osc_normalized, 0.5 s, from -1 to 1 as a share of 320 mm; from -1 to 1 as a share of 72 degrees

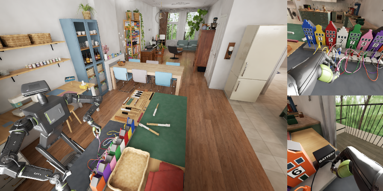R 666 -401 67, 52 34 -79, 56 -83 1, 1, tips 14 36 124, 16 59 125, 7 45 62, -10 43 56, -22 42 50. L 468 58 116, 25 -57 -78, -91 -41 1, 1, tips 16 -37 123, 16 -60 126, 7 -45 62, -10 -43 56, -22 -42 50. Base. Camera 1191 -595 1077, -27 82 -51, 95 31 -2

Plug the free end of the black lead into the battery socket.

[-0.005, 0.001, -0.038, 0.000, 0.000, 0.000, 0.99, 0.004, 0.014, -0.005, 0.003, -0.011, -0.004, 0.000, 0.000, 0.000, 0.000, 0.000, 0.000, 0.000, 0.000, 0.000, -0.001, 0.001, 0.000, 0.000, 0.000, 0.000, 1.00, 0.000, 0.000, 0.000, 0.000, 0.000, 0.000, 0.000, 0.000, 0.000, 0.000, 0.000, 0.000, 0.000, 0.000, 0.000, 0.000, 0.000, 0.000]
